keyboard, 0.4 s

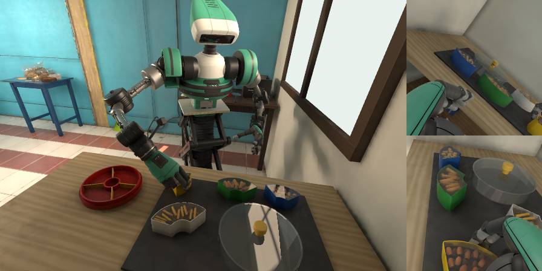R -73 422 501, 24 92 31, 77 1 -64, 55, tips 15 10 125, 24 80 125, 6 81 125, -10 40 64, -21 39 58. L 196 396 741, -82 26 -51, -53 1 85, 96, tips 15 12 123, 21 -106 124, 4 -106 125, -13 -107 122, -28 -104 102. Base. Camera 467, 1 44 90, 100 -3 0

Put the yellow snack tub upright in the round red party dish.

R> r5 x16 thumb 1 6 -2 index 0 -5 -1 middle 0 -5 -1 ring 0 0 -4 little 0 1 -3
